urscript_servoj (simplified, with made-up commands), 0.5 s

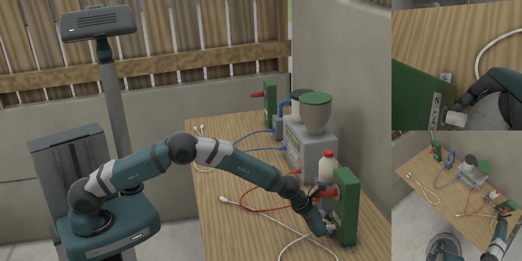R joints -64 61 64 23 120, 384 705 880, -16 84 -52, 61 -33 -72, 12, tips 12 30 123, 14 71 125, 7 42 67. Torso joints 624. Base. Camera 1182 -122 1780, -82 38 -42, 46 88 -11
servoj([-1.1127, 1.0680, 1.1198, 0.3958, 2.1010])
rq_move(224)
set_thumb([0.012, 0.030, 0.123])
set_index([0.014, 0.071, 0.125])
set_middle([0.007, 0.042, 0.067])
set_torso([0.624])
set_base([0.000, 0.000, 0.0000])

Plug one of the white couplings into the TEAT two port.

servoj([-1.1101, 1.0099, 1.3242, 0.1323, 2.1901])
rq_move(221)
set_thumb([0.014, 0.027, 0.124])
set_index([0.015, 0.067, 0.125])
set_middle([0.006, 0.043, 0.074])
set_base([0.000, 0.000, -0.0005])
